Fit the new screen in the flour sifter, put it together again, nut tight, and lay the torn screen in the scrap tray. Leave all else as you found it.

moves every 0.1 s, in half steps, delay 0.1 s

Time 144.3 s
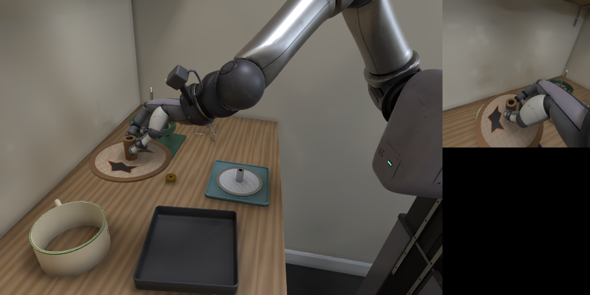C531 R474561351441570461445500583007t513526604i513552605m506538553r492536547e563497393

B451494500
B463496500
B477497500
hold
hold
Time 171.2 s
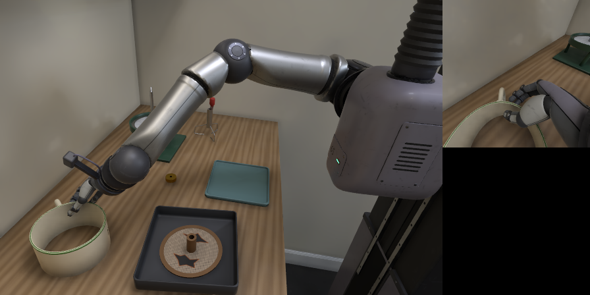C531 R432611363439570463475527593016t513526604i520554605m505554605r492534555e512537401

Rt500504500i500496500m500496500
Rt500504500i500495500m500496500
Rt500504500i500495500m500495500
Rt500504500i500495500m500495500
Rt500504500i500495500m501500500
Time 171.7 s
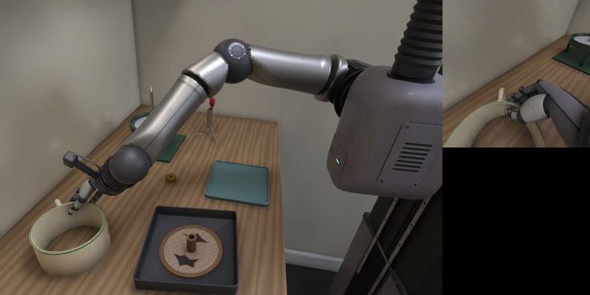C531 R432611363439570463475527593004t513531604i520547605m505548605r492534555e512537401

Rt500505498i499498499m500498498
Rt502516493i498493497m500492496r500500498
Rt503526486i497489493m499486492
R502496499t504528484i497487493m499485492r500500497
R502480499m498485492
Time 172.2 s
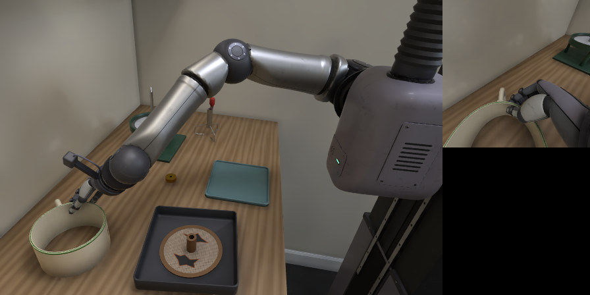C531 R432611363439570463475527593000t512535604i520543605m506547605r492534554e512537401

R502460499t505527485r500500498
R502424499t506527485i499487494r500500498
R503396501t507527485r500500498
R503372501
R504366507500502500500i497489495r500500498
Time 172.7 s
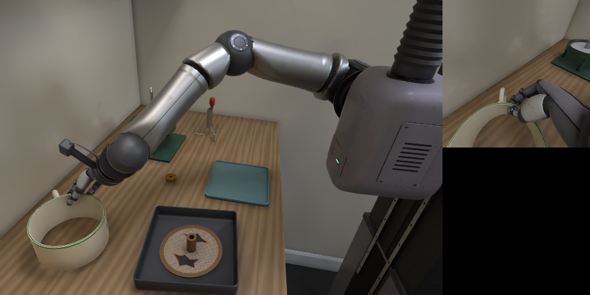C531 R432602363439570463475527593000t511535603i519542604m507546605r492534551e512532402

R512370521500506500500
R520382542500512500500t507528484m497485491r500501498
R531404568500520500500i500487493r500501498
R539424592499526498500
R548440617499534498500
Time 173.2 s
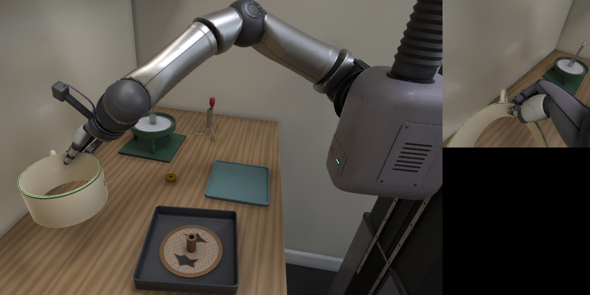C531 R434579368437570467479526594000t509535603i516543604m504546604r492535548e517518409

R557448633499538498500t509528484i499488494m500486492r500501499
R562450644500542500500
R562450648500542500500i498489495
R563452650500544500500i495493497m499485491
R563452650500544500500
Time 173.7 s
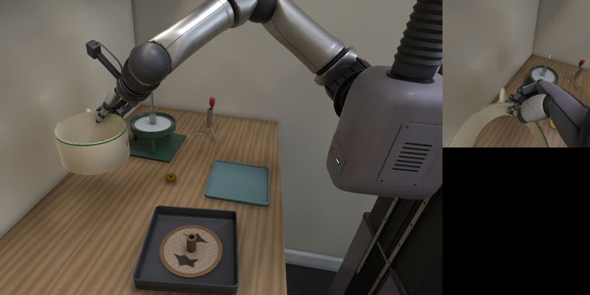C531 R443569393431570482502527596000t511535603i522540604m506546605r492536547e526508424

R562452651500544500500
R562452651500544500500t509528484i496490494
R560454652500544500500
R557458654502544499500i498488494m500486492
R552468658502544499500
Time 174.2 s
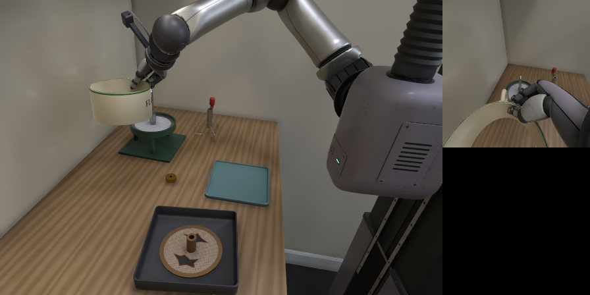C531 R454560423429570502529527592000t510535603i518543604m504546605r492537547e538503439

R544476658500544500500e548516562
R536486649500540500500t509528484i495492496m497483490
R527496635500536500500
R522516613500530500500
R517540592500526500500
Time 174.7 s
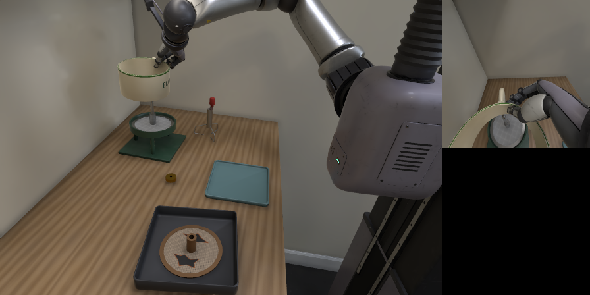C531 R462556453432571521553527581000t511535603i520541604m506546605r492536546e547505451

R512566562
R509588535500510500500
R505604516
R505612504t511528484i497490495
R503596501
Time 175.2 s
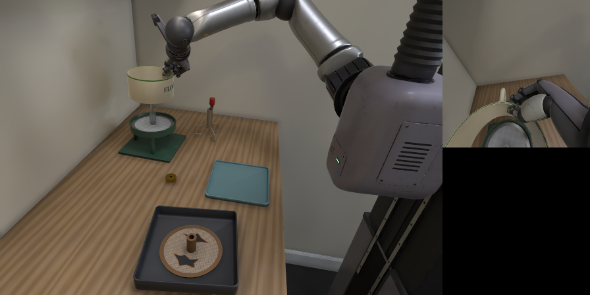C531 R464568466435571529562527574000t511535603i520542604m506546605r492536547e546511455

R503572498
R502544496
R502524496
R502510496
hold
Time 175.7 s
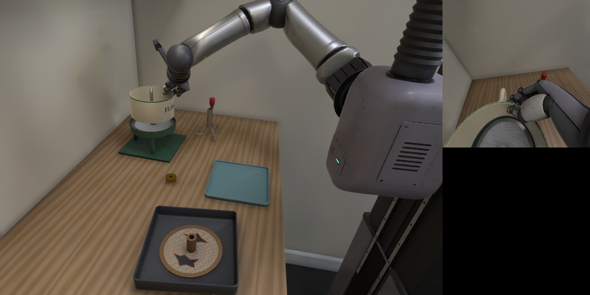C531 R465582466435571529562526574000t512535603i521542604m506546605r492536547e542515455

hold
hold
R502498499
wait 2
R501508497502500499500
R501518497t512528483i496491496m498483489
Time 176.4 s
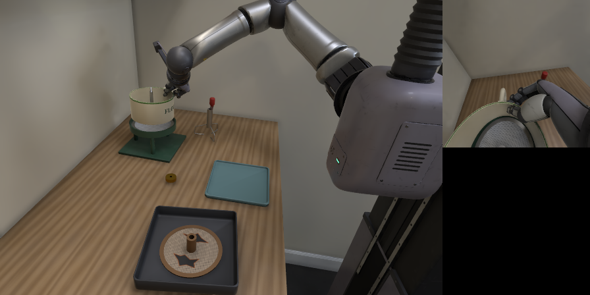C531 R465583466435571529562527574000t512535603i521542604m506546605r492536547e542516455

R501526497
R501528497502500499500
R501528497i497488494m499484490
R501526497
R501518497i499486493m499486491
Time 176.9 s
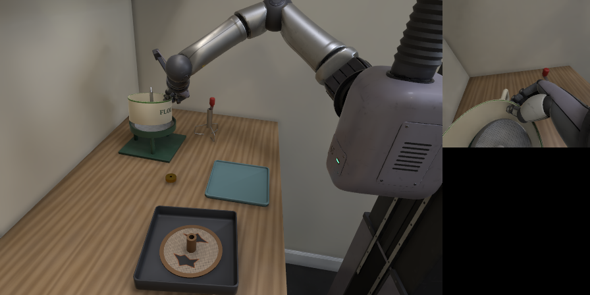C531 R464588466436571530562525574000t513535603i516544605m504545604r492536547e540517454

Rt509528484i501485493m500488493
Rt506527484i502484492m500490494
Rt503526485
hold
Rt500526485i498484492m500493496
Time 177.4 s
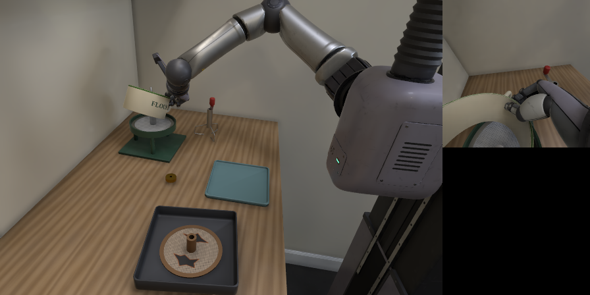C531 R464590466436571530562525574000t519536603i518545605m504541602r492536547e539518454

R502496499
R502488499t499526485
R502480499502498499500i497485493m500493496
R503478498509494496500
R502480496518488495500t498526485m501493496
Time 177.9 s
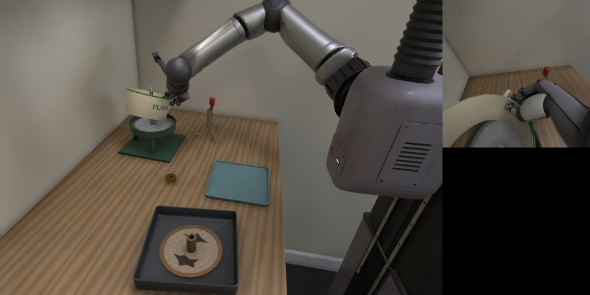C531 R464590466436571530562525574000t518536603i519545605m503542603r492536547e539518454

R504486495524484493500i498484492m502495498
R504490495531480492500
R504492495532478491500t498526486m501492496
R502490496534476490500
R504492495532476491500t498526485i499483492m500490494
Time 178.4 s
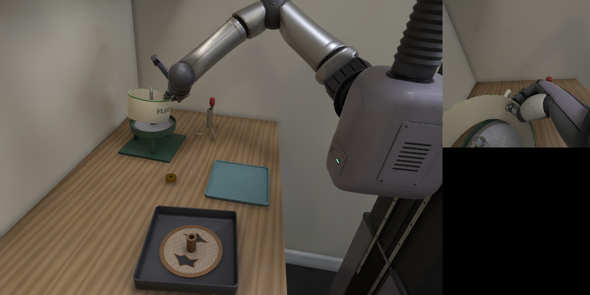C531 R465587466436569534555510583000t517536603i517545605m504543604r492536547e538516452

R504490495534476490500t497526485i499484492m498489493
R505492497534476490500
R505492497532476491500i498486493
R505494497528480491500i498487494m498488493
R505494497522484493500i497489495m497488492
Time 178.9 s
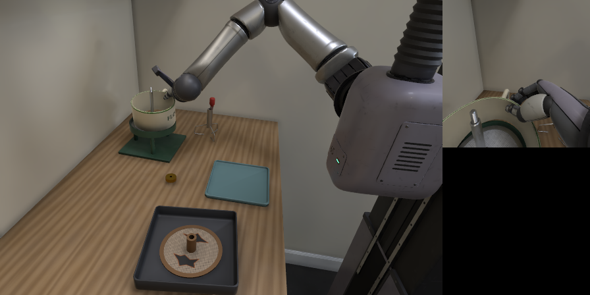C531 R465586466435566539541487590000t515535604i520544605m507544604r492536547e536514448

R503496498514490496500t497528484i496493497m498489494
R503496498509494499500i496491496m499491495
Rt496527484i497488494
R502498496503498501500
hold
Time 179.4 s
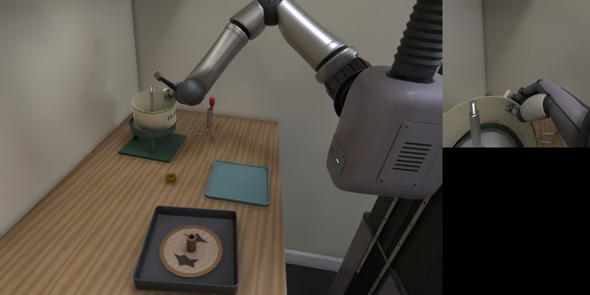C531 R465585466434564541534477591000t515536603i520545605m504543604r492536547e536513447

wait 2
R501496497
R497496492t496526485m500491495
R494496492497500499500
R493496490496500501500
R494500492493500500500
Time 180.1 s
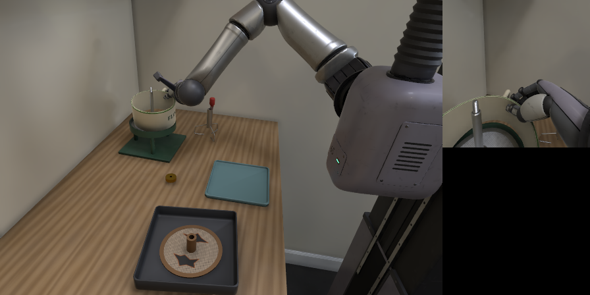C531 R465585466434564541533476591000t515536603i520545605m504543604r492536547e535513446

R497502495493500500500t495526485m501492495
R498506501491500501500
R499508503490500499500
R502510503490500499500t495525485m499490494
R502510503490500499500
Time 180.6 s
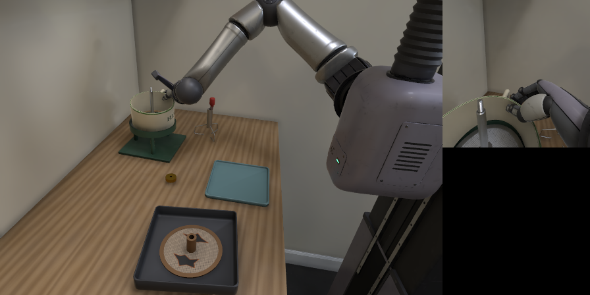C531 R463586465434566537534481592000t515536603i520545605m506544604r492536547e535514447

R502510503490500499500
R502510503490500499500i497488495m497489494
R504510502491500501500
R504510502491500501500
R503508501t494526485m500491495
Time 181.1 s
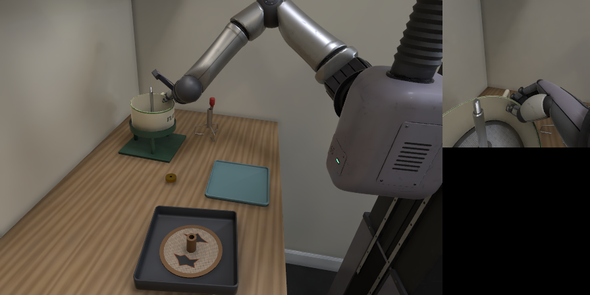C531 R463589466435568533534487593000t515536603i521545605m504543604r492536547e537515449

R503504501496498501500m501492496
R503502498497498499500
hold
Rt493526485i496489495m498490494
hold
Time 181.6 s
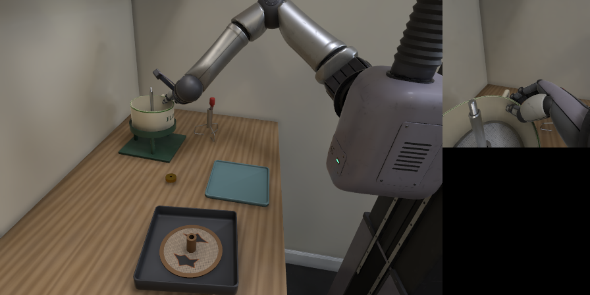C531 R463590467435569531534491594000t515536603i521545605m506544604r492536547e537515450

hold
Ri497487494m499491495
R502498499
hold
Ri496490496
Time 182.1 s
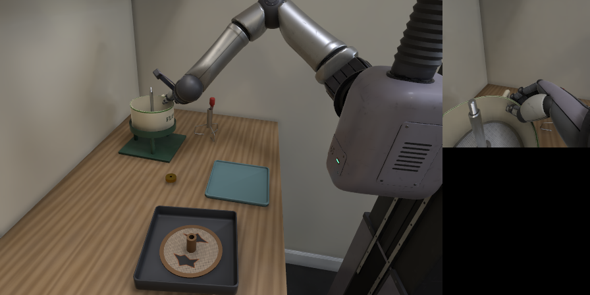C531 R464590467435569530534491594000t515535604i522545605m506543604r492536547e537515450

hold
R502496496
Rt493526485i496488495
R502498499
R502498499i496487493
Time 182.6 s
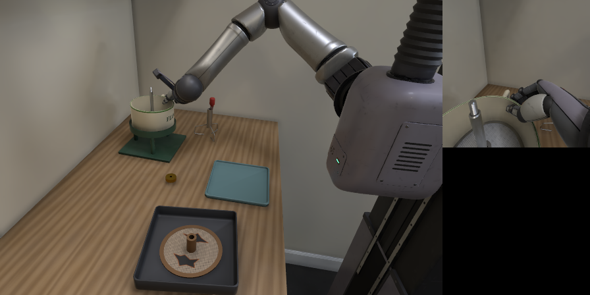C531 R463590467435569530534491594000t514535603i521545605m506544604r492536547e537515450

Ri497486493
Ri498484492
Ri498483491
Rt497518491i498489495m499493497
Rt498506498i500497499m500498499
Rt500499500i500501500m500501500
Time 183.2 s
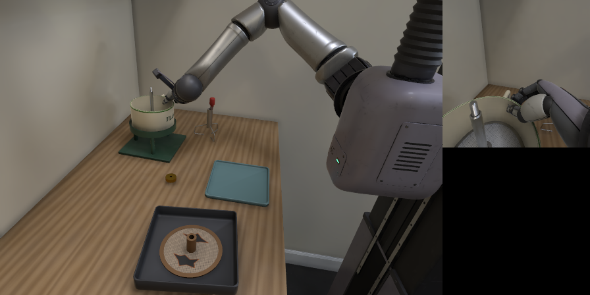C531 R463590467435569530534491594000t513535603i519545605m506544604r492536547e537515450

Rt499498500i500503500m500503500
Rt499497499i500504500m500504500
Rt499497499i500505500m500505500
Rt499486500i500512500m500513501r500499504
Rt499485501i500512500m500514501
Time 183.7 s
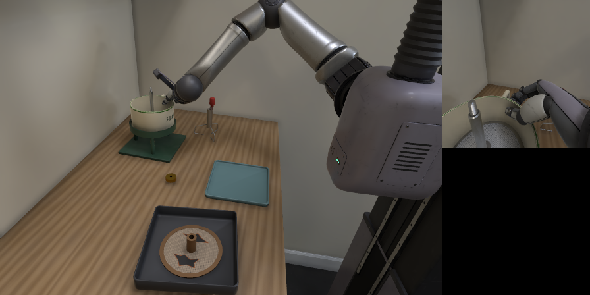C531 R463590467435569530533491594005t513531603i519549605m506548604r492536547e537515450

Rt500489501r500499504
Rm499505500r500499504
Rr500499504
Rt500499500r500499504
R502494496
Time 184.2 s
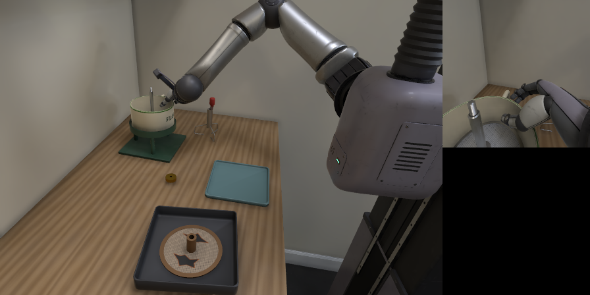C531 R464590467435569530533491594031t513517604i519561605m505561605r492535553e538515450

R510482493
R517464489
R527444482501500497500
R533428473499500496500
R537422459497498488500
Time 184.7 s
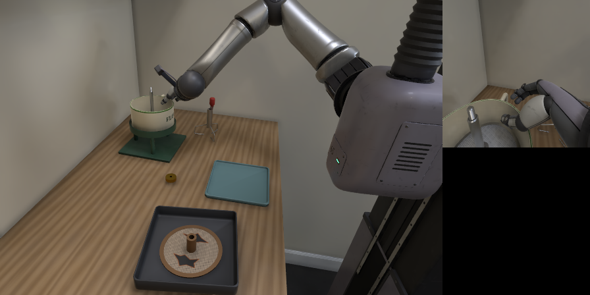C531 R465587466435569530533491594032t513517604i519561605m505562605r492534555e540513451

R538422441493496478500
R539420421489492469500
R542418412486490461500
R554424426482488452500
R567438456480486444500
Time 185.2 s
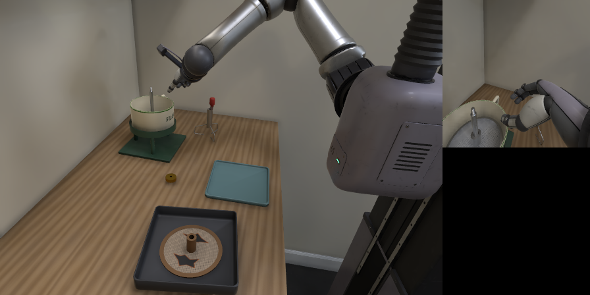C531 R473572455444579525529491595032t513517604i519561605m505562605r492534555e548503449

R573468509479486442500
R575496558481486446500
R577520598482488447500
R575534613482488452500
R571548611485490455500e557556561
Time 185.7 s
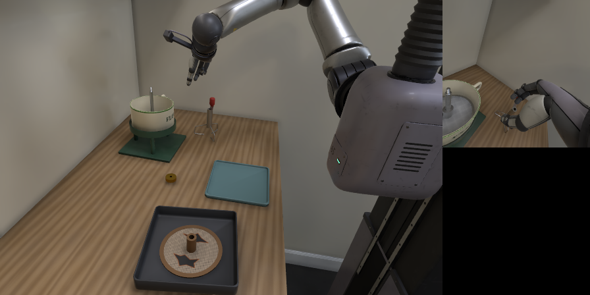C531 R485566454471595512519494598032t513517604i519561605m505562605r492534555e560502455

R561560596486490461500
R546580573490492471500
R530590549494494480500
R518584527497498488500
R509564513
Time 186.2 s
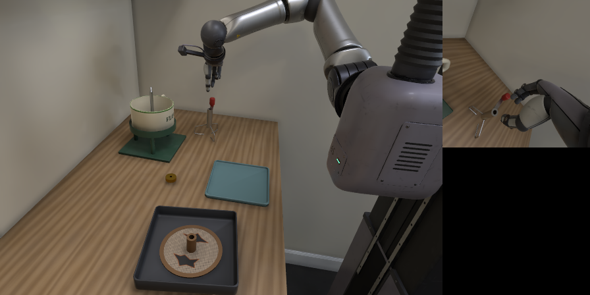C531 R498578474497600500511500599032t513517604i519561605m505562605r492534555e568512465

R505542504501500497500
R502524499
hold
hold
hold
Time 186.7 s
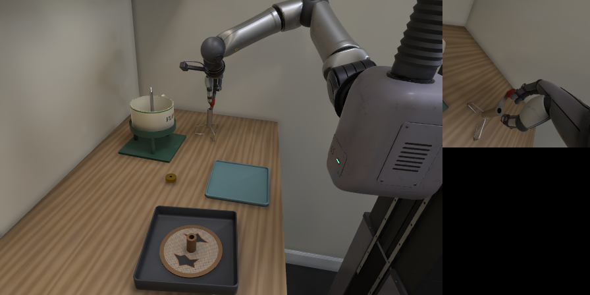C531 R500588476500600500511500599032t513517604i519561605m505562605r492534555e566515466

hold
R501514497t500501500
R501528497
R499540496
R499544496
R499542496
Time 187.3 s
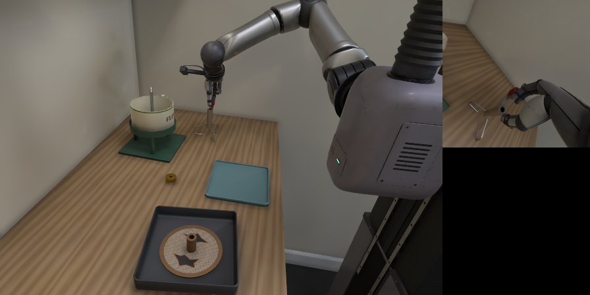C531 R500591476500600500511500599031t513518604i519561605m505562605r492534555e565515466

R501538497
R502526499
hold
hold
R501500497
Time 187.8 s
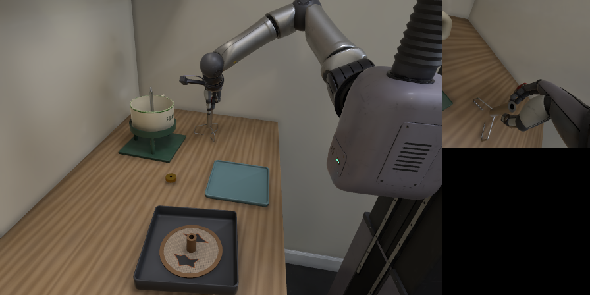C531 R499598476500600500511500599031t513518604i519561605m505562605r492534555e562517466

hold
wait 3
Rt500504500i500496500m500496500
hold
Rt500504500i500496500m500496500
Rt500504500i500496500m500496500
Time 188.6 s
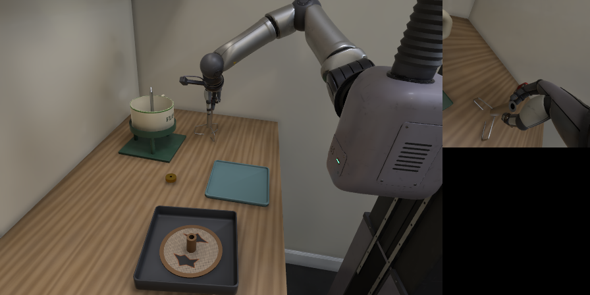C531 R499598475500600500511500599026t513520604i519559605m505559605r492534555e562517466

Rt500504500i500496500m500496500
Ri500496500m500496500
Rt500503500i500495500m500496500
Rt500504500i500495500m500496500
Rt500501500i500499500m501500500
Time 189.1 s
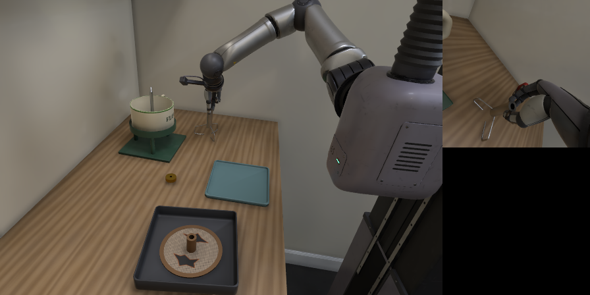C531 R500598476500600500511500599016t513525604i520553605m505554605r492534555e562517466

Rt500506498i500499499m500499499r500500499
Rt500510497i499497498m500497498r500500497
Ri499496498
R499490498i499494498m500495498
R499472498t501509498i500495499r500500498
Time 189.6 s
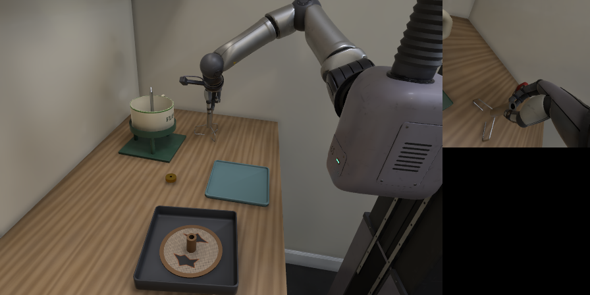C531 R499598475500600500511500599014t513526604i519553605m505553605r492534553e562517466

R499442498r500500498
R501408497r500500498
R497378495
R489360491r500500498
R475350483503500501500
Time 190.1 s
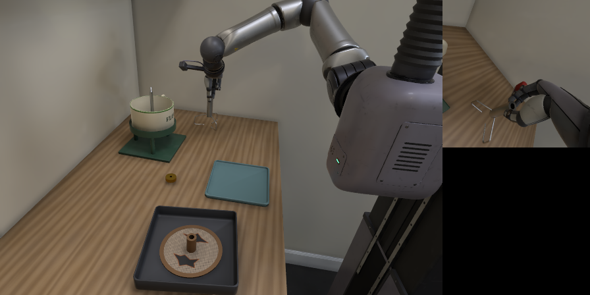C531 R499584475500600500511500599014t513527604i520552605m506553605r492534550e566514465

R456346474504498499500
R439350466r500501498
R426360458504498499500
R414378449504498499500
R399402442504498499500
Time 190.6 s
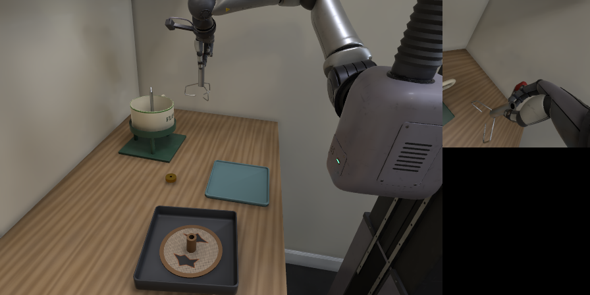C531 R489557471500600502510498599014t513527604i520552605m506553605r492535547e563503457

R386428436504498499500t502509497r500501499
R374454430506498501500
R375474431506496501500
R386486436
R407502446
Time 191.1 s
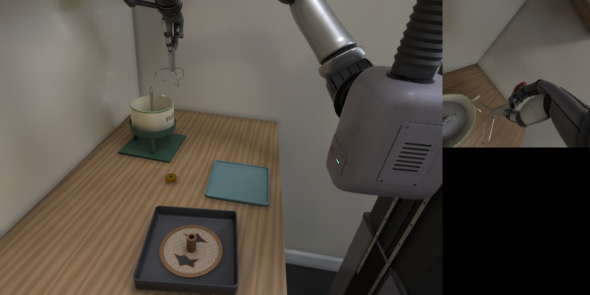C531 R467545459501600506509494599013t514527604i520553605m506553605r492536546e543500441

R429522458503498501500
R452538472
R475544483
R489538491
R497526495501500502500
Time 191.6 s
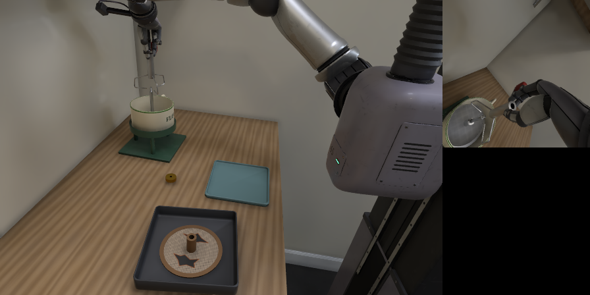C531 R455550453501600507508493599013t514527604i520553605m506553605r492536546e530506431

R501514497
hold
hold
hold
R503498498
hold
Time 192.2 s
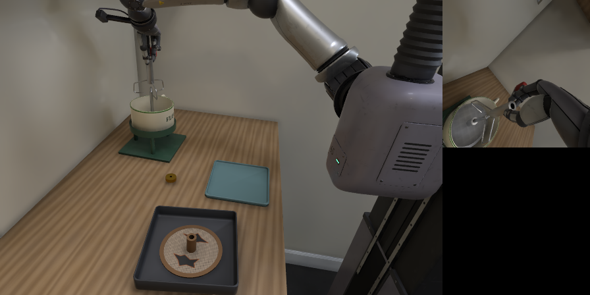C531 R455553453501600507508493599013t514527604i520553605m506553605r492536546e529507432

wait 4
R502496496
hold
hold
R504506495499500503500
R503514493501500504500
R504524495
R502530496
R502534496
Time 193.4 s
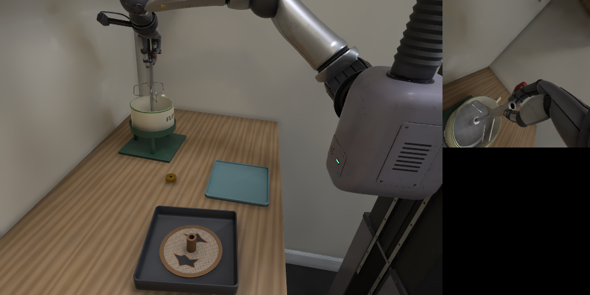C531 R455556452499600507508493599013t514527604i520553605m506553605r492536546e530507432

R502540496
R503556498
R503570498
R503578498
R501576497
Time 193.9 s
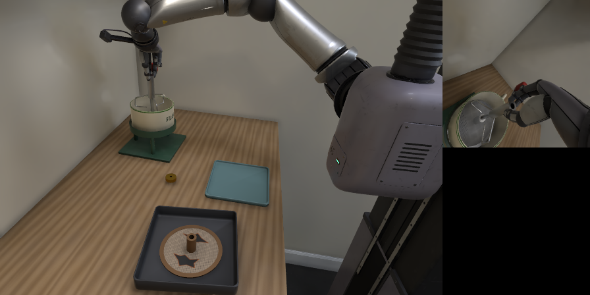C531 R455564452499600507508493599013t514527604i520553605m506553605r492536546e529510434

R501564497
R502548496
R503528498
hold
R503504498
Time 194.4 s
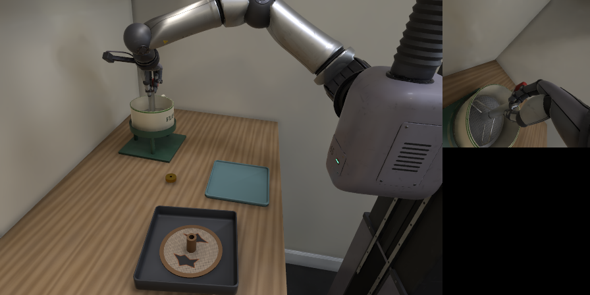C531 R455577452499600507508493599013t514527604i520553605m506553605r492536546e527514435

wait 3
Rt500504499i499497499m500497499
Rt500499500i500499500m500499500
Rt500499500i500502500m500502500
Rt500498500i500503500m500503500
Rt500497500i500504500m500504500
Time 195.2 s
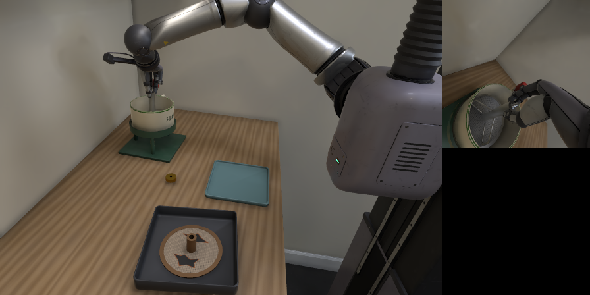C531 R455577452499600507508493599017t514525604i520554605m506555605r492536546e527514435

Rt500492500i500508500m500508500r500499502
Rt500488500i500511500m500510500r500498505
Rt499490500r500498507
hold
Rr500500504
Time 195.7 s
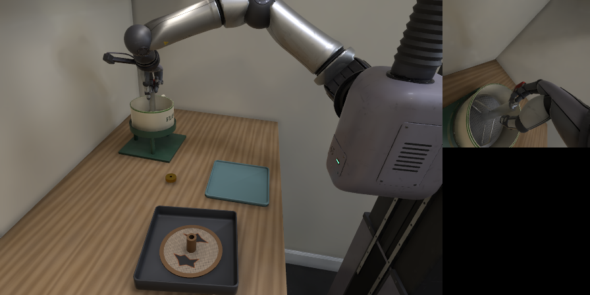C531 R455577452499600507508493599039t513514604i520566605m506565605r492534552e527514435

hold
hold
R501488497r500500501
R501472497
R501448497
R502428496
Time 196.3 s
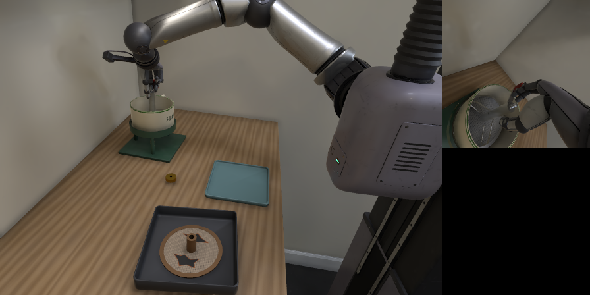C531 R455575452499600507508493599042t513512604i520567605m506566605r492534555e527513435

R507420488498494501500
R513428477498484501500
R522448457499468498500
R532472436499452498500
R540490416499436498500
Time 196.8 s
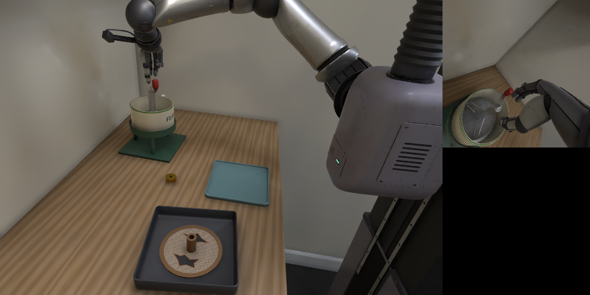C531 R457563449498600506499494600042t513512604i520567605m506566605r492534555e531508435

R547502401499426498500
R550512395498418497500
R551526396499416496500
R546544403498414494500
R541564413497414495500
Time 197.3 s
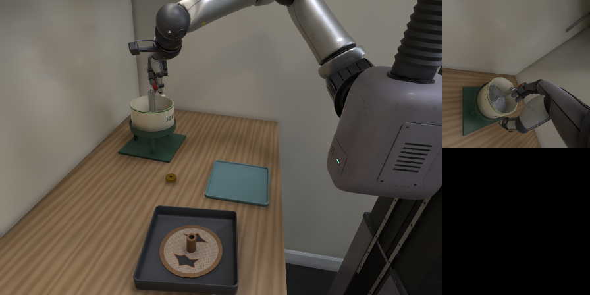C531 R465565431497600505451495587042t513512604i520567605m506566605r492534555e542501441

R536580424497414495500
R533592430498414497500
R532598433498414497500
R532600433498412497500
R532600436497416495500
